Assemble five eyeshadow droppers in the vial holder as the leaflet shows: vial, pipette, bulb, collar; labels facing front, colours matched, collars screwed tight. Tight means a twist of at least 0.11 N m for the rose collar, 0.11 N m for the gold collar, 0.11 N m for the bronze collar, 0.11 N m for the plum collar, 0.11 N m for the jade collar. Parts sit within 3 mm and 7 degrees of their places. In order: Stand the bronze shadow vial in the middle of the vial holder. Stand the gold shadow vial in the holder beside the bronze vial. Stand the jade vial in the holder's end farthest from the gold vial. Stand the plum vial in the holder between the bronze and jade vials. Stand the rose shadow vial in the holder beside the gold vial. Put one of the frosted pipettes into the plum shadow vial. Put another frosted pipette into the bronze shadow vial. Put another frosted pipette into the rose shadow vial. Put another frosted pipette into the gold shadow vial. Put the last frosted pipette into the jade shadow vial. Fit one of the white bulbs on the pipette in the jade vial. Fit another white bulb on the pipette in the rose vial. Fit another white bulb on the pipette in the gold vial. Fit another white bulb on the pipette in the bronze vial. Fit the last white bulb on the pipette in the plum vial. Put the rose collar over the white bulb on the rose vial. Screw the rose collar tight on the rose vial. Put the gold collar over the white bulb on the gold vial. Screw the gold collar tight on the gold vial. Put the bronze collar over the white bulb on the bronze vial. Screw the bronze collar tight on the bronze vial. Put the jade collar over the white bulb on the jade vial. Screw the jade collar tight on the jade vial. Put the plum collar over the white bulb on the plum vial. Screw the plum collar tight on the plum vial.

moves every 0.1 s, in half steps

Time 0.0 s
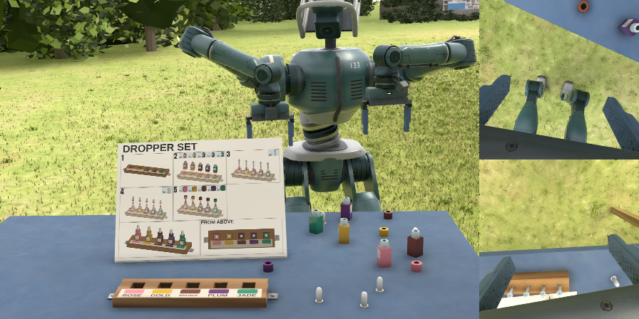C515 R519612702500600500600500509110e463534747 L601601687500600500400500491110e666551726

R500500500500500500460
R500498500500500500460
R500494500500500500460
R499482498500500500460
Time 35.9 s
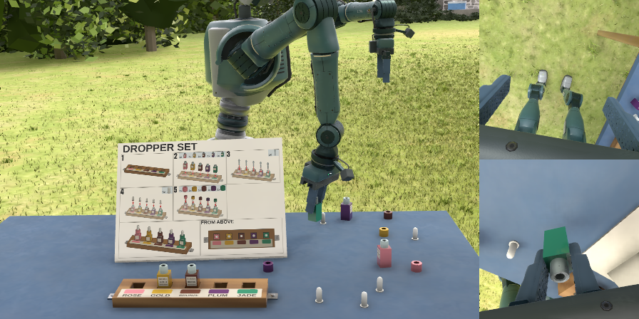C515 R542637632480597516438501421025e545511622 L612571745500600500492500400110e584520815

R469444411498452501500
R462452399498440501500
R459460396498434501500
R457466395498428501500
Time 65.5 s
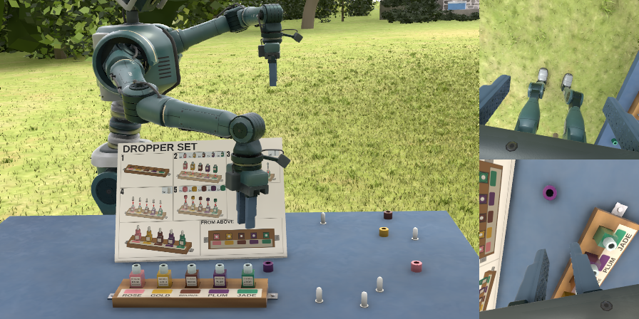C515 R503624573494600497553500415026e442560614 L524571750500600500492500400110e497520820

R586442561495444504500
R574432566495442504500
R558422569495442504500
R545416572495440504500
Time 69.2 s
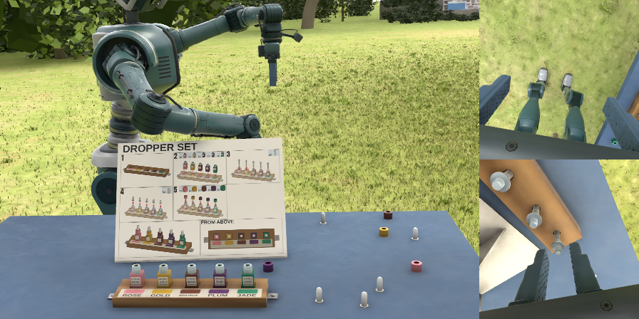C515 R514640657524597489541500591026e445568617 L524571750500600500492500400110e497520820

R500500500500500500474
hold
hold
hold
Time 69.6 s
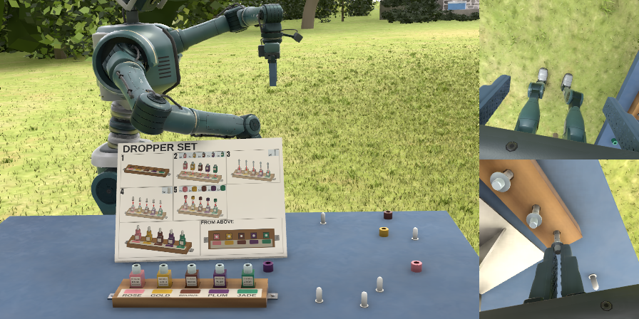C515 R514640657524597489541500591006e445568617 L524571750500600500492500400110e497520820

hold
hold
hold
hold
R500476500
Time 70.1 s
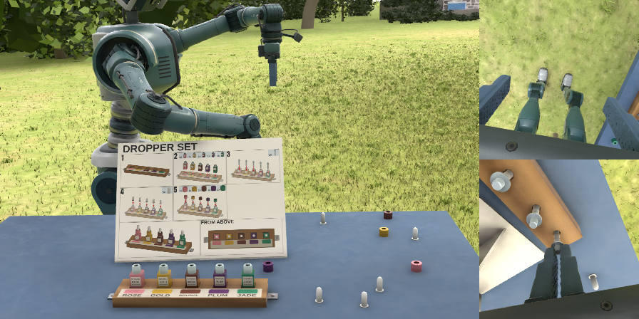C515 R514640657523597489541500591005e445568617 L524571750500600500492500400110e497520820

R500448500
R505418496500502500500
R512402490500504500500
R525390477500506500500
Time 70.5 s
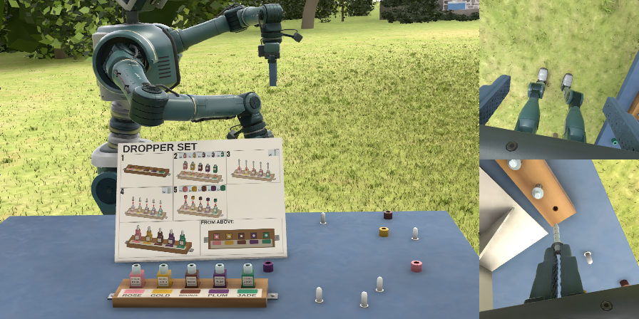C515 R516622655524596489543500590005e444563615 L524571750500600500492500400110e497520820

R534386466501508502500
R542386457501510502500
R548388452500512500500
R552392446500514500500
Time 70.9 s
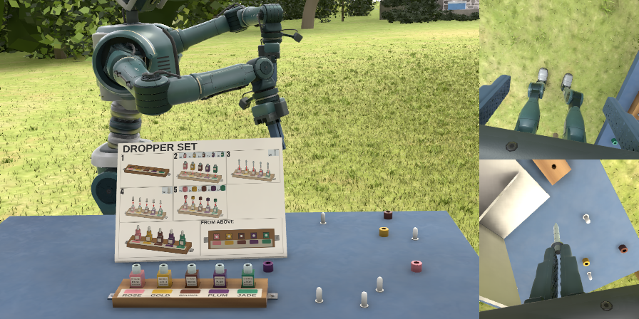C515 R525599646522597487550500587005e448556615 L524571750500600500492500400110e497520820

R549398440500516500500
R542408428500516500500
R532418420500516500500
R515438409500516500500
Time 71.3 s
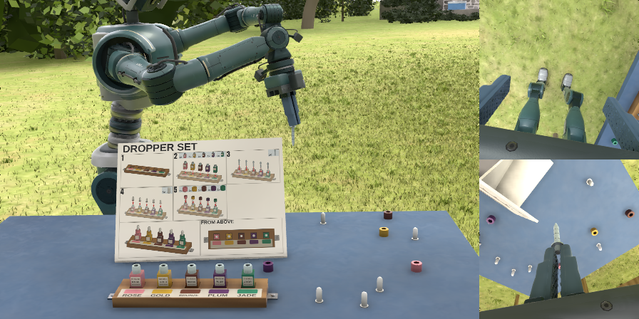C515 R533582633520597486558500581005e453550617 L524571750500600500492500400110e497520820

R500456403499516498500
R481478393499516498500
R467494389497516500500
R455508384498518501500
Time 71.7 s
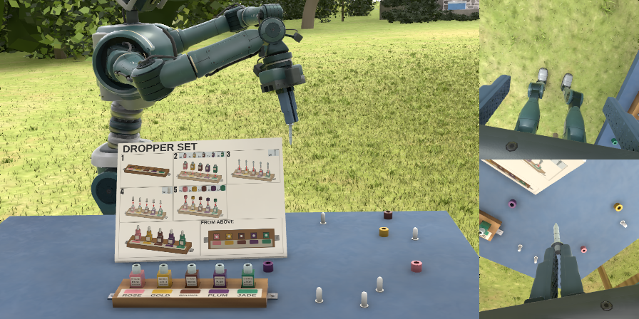C515 R529576608519597483568500573005e448547615 L524571750500600500492500400110e497520820

R446518386500520500500
R438524385500520500500
R430526389499518498500
R427528394499518498500
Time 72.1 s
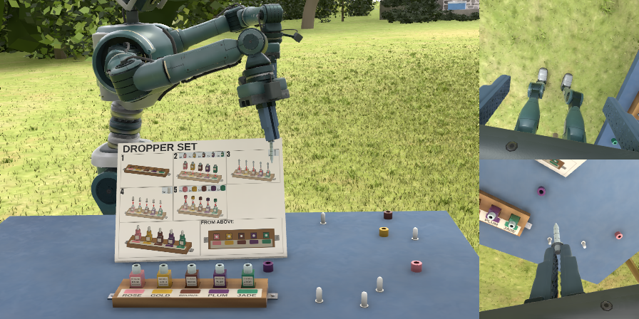C515 R517580587516597481577500564005e436547610 L524571750500600500492500400110e497520820

R422530398500518500500
R419534404500518500500
R420540408500516500500
R424552415498514501500
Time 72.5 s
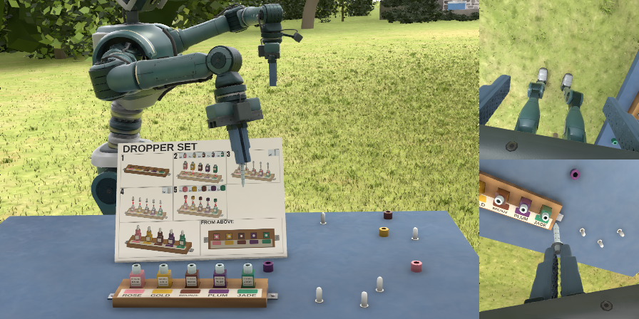C515 R499589565514597479585499553005e424545608 L524571750500600500492500400110e497520820

R431564424498514501500
R443580438500512500500
R456592451499510498500
R469600466499508498500
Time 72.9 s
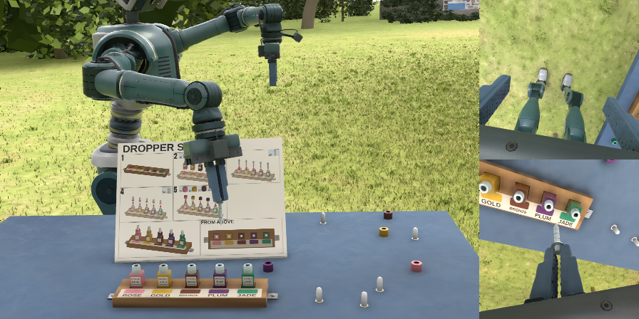C515 R487607552512597477589500546005e419545608 L524571750500600500492500400110e497520820

R482600479500506500500
R491582489500504500500
R496558495
R497530500498502501500
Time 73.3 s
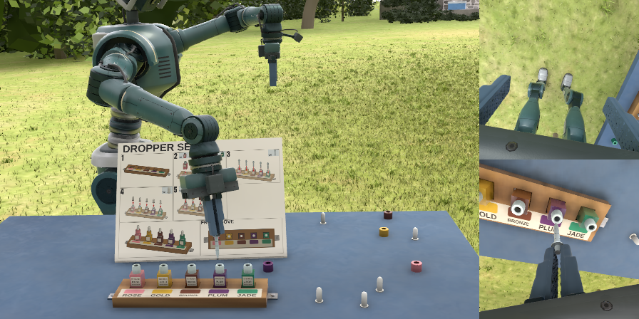C515 R485622550511597477590500543005e422549608 L524571750500600500492500400110e497520820

hold
R501500502500500500500
hold
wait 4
R502504499
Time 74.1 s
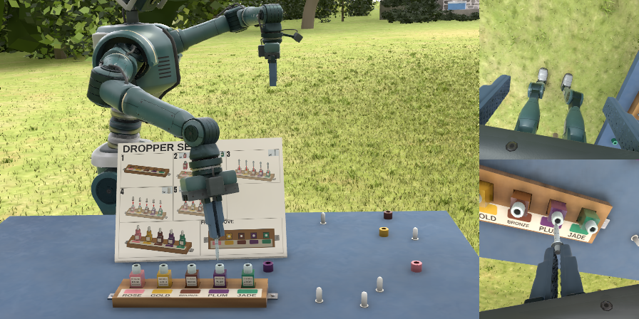C515 R485623550511597477590500543005e422549608 L524571750500600500492500400110e497520820

R504506499498500501500
R504510499
R504510499
R502512499
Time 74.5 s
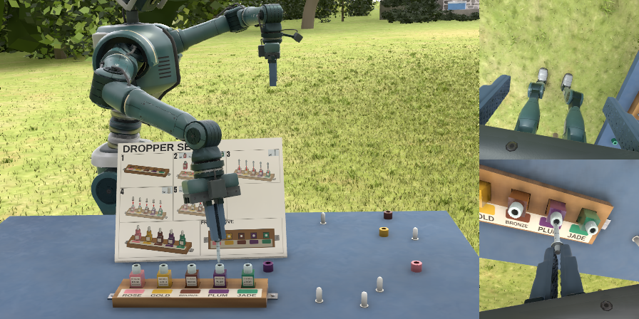C515 R486624550511597476590501543005e424550609 L524571750500600500492500400110e497520820

R500512500
R500512500
R500512500
R500512500
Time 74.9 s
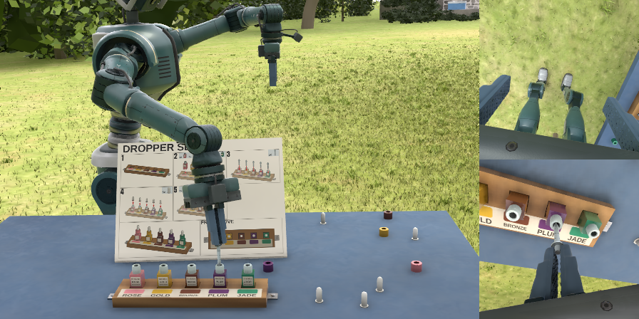C515 R486627550511597476590501543005e425551609 L524571750500600500492500400110e497520820

R500512500
R500512500
R500512500
R500510500
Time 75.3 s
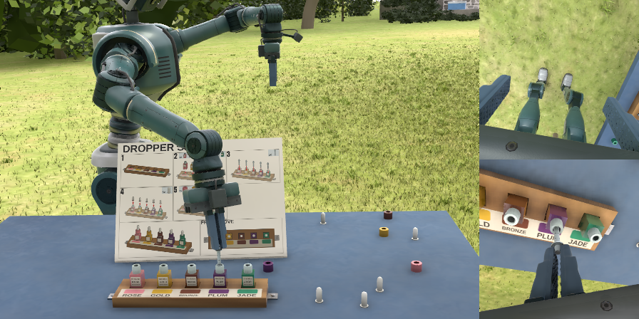C515 R486629550511597476590501543005e426552609 L524571750500600500492500400110e497520820

R500510500
R500512500
R500512500
R500512500
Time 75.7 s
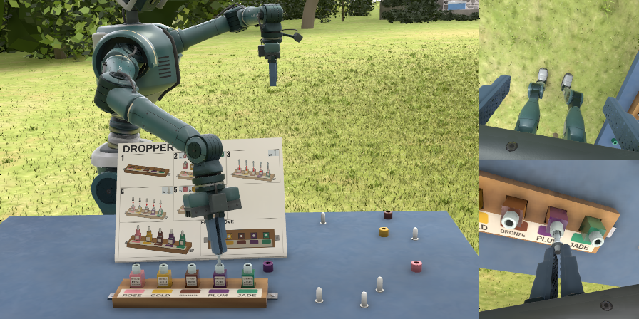C515 R486632550511597476590501543005e426553609 L524571750500600500492500400110e497520820

R500512500
R500512500
R500512500
R500512500
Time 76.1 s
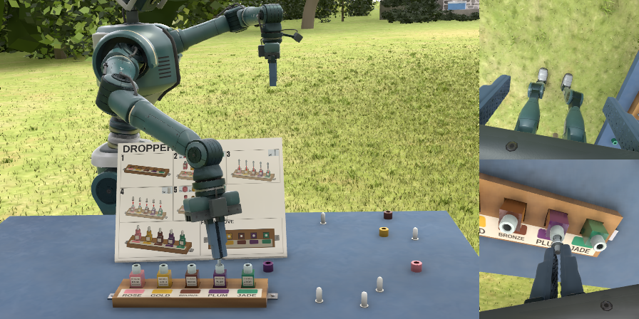C515 R486634550511597476590501543005e427554609 L524571750500600500492500400110e497520820

R500512500
R500512500
R500512500
R500512500
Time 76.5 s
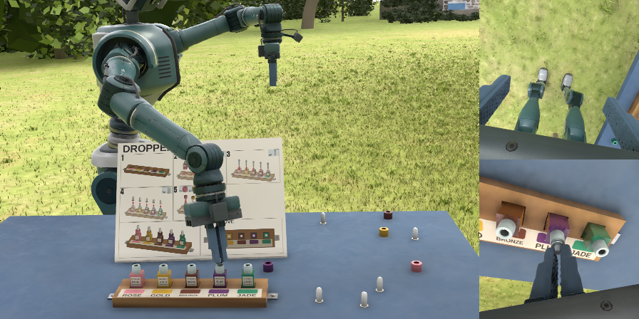C515 R486637550511597476590501543005e428556610 L524571750500600500492500400110e497520820

R499508498
R500504500
R500502500
hold
hold
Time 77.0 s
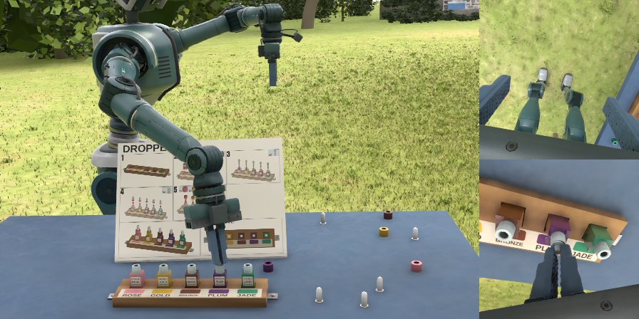C515 R486638550511597476590501543005e429556610 L524571750500600500492500400110e497520820

R500502500500500500514
hold
hold
hold
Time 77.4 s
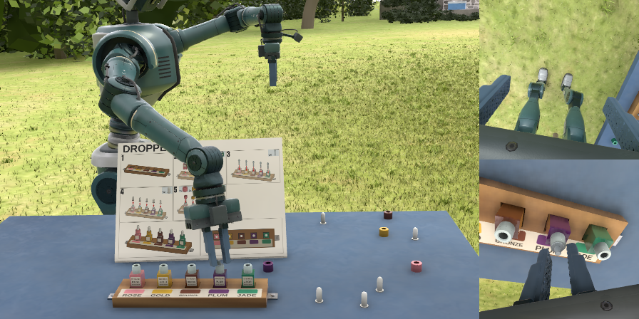C515 R486638550511597476590501543019e429556610 L524571750500600500492500400110e497520820

R500490500500500500506
R501470502
R502444509
R505426522
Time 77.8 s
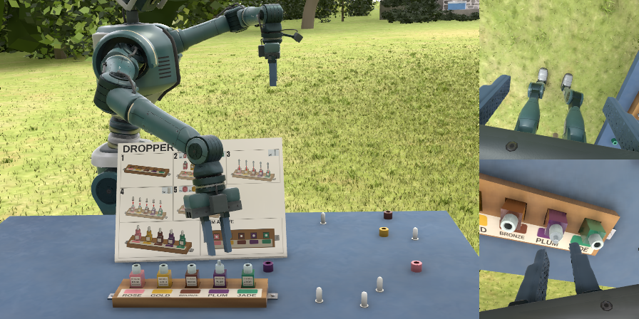C515 R486630551511596476590501543025e426553609 L524571750500600500492500400110e497520820

R509414542501498502500
R514408564504494502500
R517408580505490503500
R521410590508484504500
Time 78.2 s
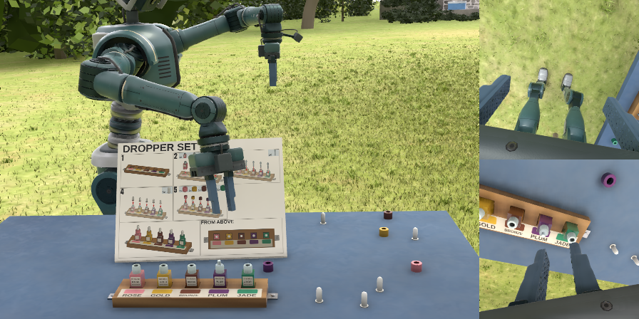C515 R489614563510597478588501547025e417545608 L524571750500600500492500400110e497520820

R521416597509480505500
R521420603511476507500
R519426607512472508500
R516432609513470510500
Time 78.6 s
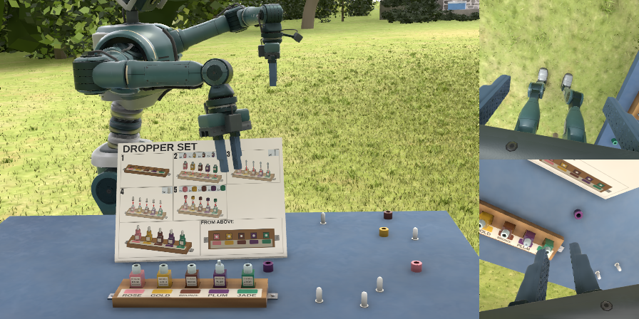C515 R493595586509599487578501563025e415542608 L524571750500600500492500400110e497520820

R511438613513470510500
R507446620513468510500
R498456622513466512500
R491468623513466515500
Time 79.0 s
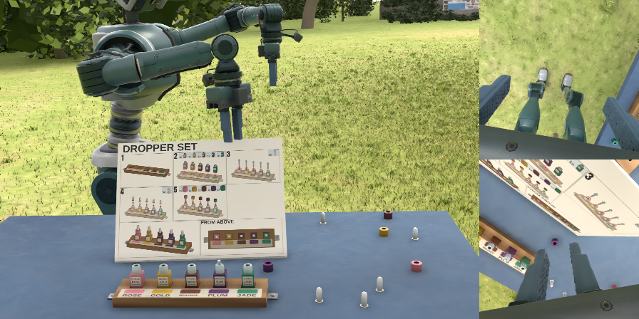C515 R494584611503600497562501579025e418543608 L524571750500600500492500400110e497520820

R484480623513466515500
R475494623510466515500
R468510621510468515500e523504502 Le500500500
R463526615510468515500
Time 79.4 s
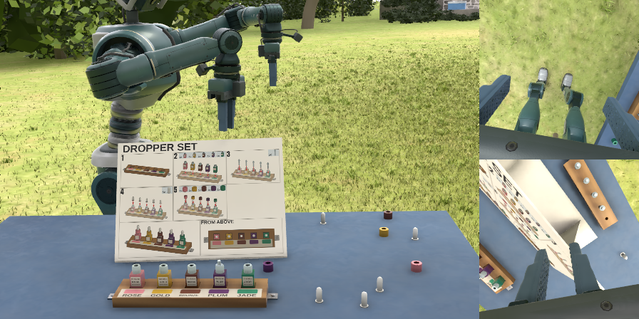C515 R488583635493600502542501591025e423544608 L524571750500600500492500400110e497520820

R458542603507470515500
R455562590507472515500
R455580574506474513500
R455596559506476513500
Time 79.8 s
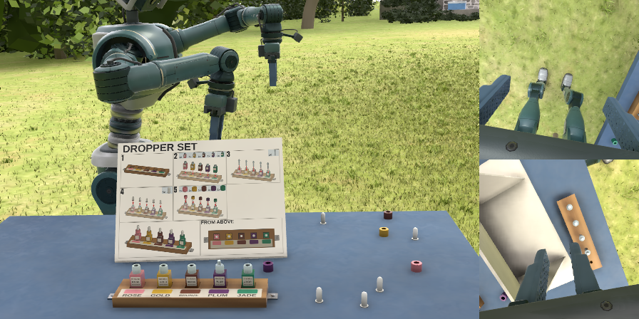C515 R479597653483598503523501597025e426547609 L524571750500600500492500400110e497520820

R456608544505478512500
R460616536503480510500
R466616528502484509500
R477612519500488506500
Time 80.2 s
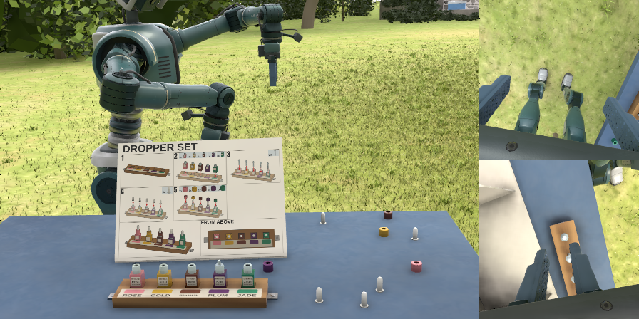C515 R472618659475597503511500599025e429553609 L524571750500600500492500400110e497520820

R486598512500494503500
R494574505
R498548501
R498522501
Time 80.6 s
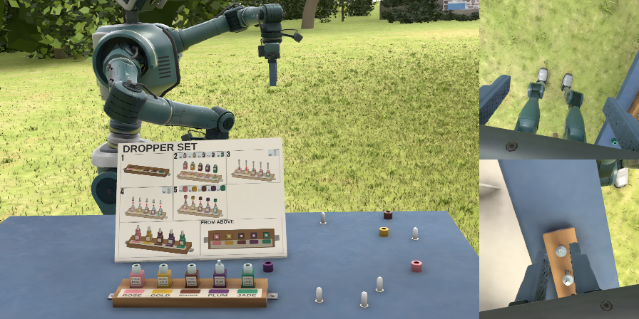C515 R470635661474597502508500600025e431559611 L524571750500600500492500400110e497520820

R500504500
hold
hold
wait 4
R500508500
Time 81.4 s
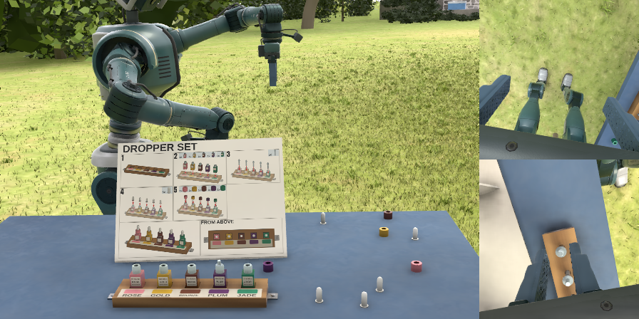C515 R470635661474597502508500600025e431559611 L524571750500600500492500400110e497520820

R500516500
R500520500
R500520500
R500516500
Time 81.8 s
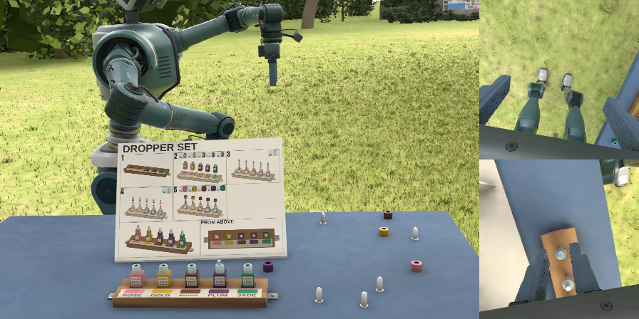C515 R470639661474597502508500600025e432561611 L524571750500600500492500400110e497520820

R498512501
R500506500
hold
hold
R500500500500500500474
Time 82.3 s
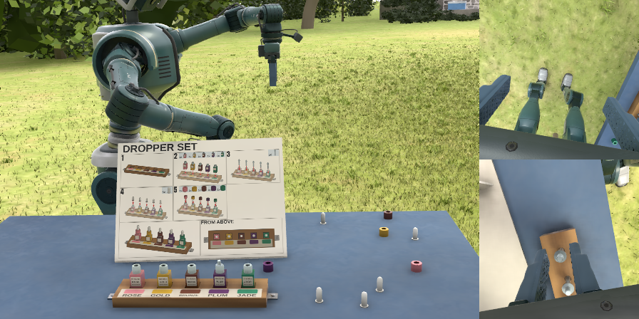C515 R470640661474597502508500600025e432562612 L524571750500600500492500400110e497520820

hold
hold
hold
hold
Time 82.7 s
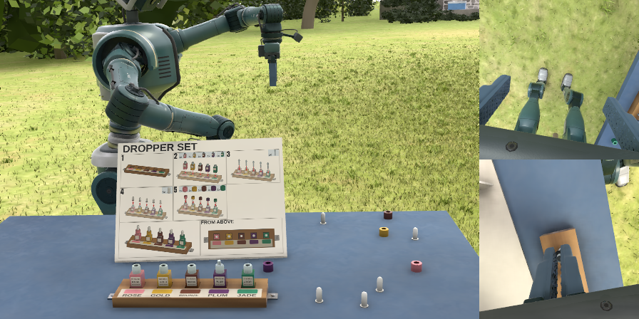C515 R470640661474597502508500600006e432562612 L524571750500600500492500400110e497520820

hold
hold
hold
R500476500
R500448500500502500500
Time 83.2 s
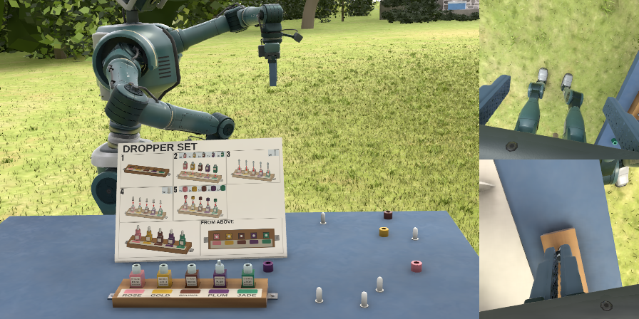C515 R470637661474597502508500600005e432561611 L524571750500600500492500400110e497520820

R500416500500510500500
R500396500500520500500
R500382497500532500500
R499376496501542502500
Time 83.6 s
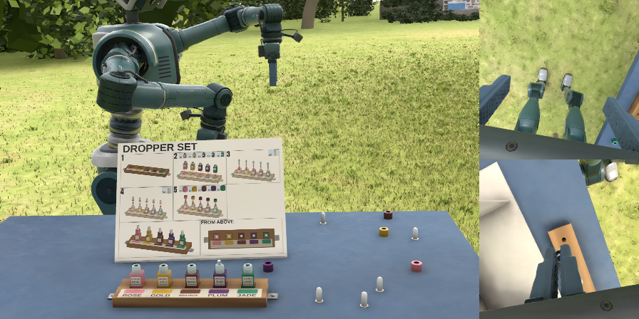C515 R470618661476597505521500598005e427553609 L524571750500600500492500400110e497520820

R499376493501550502500
R499378490501556502500
R500382484501562502500
R499386477501564502500
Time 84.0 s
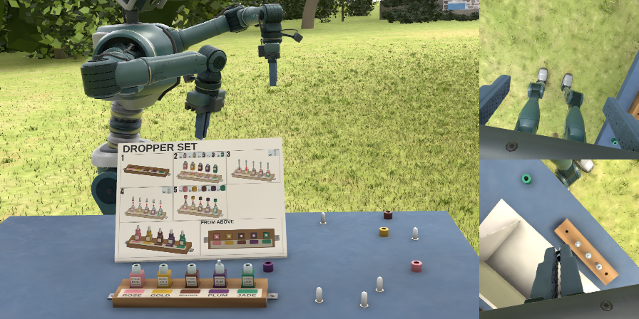C515 R470590658480597516562500578005e419544608 L524571750500600500492500400110e497520820

R500394469501566502500
R501406460501566502500
R501430452501560502500e459486501
R504452442500554500500
